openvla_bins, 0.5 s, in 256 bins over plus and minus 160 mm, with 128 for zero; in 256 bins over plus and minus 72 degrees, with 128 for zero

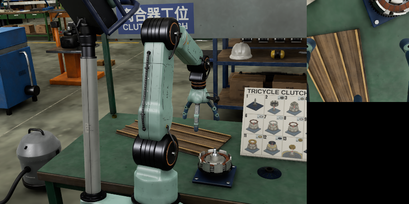R 196 80 1504, 6 94 34, -97 14 -21, 142, tips 0 -83 147, 71 41 147, -71 41 147. Base. Camera 772, -7 -94 -34

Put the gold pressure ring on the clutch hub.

128 128 128 128 128 128 255 128 128 128 128 128 128 128 128 128 128 116 128
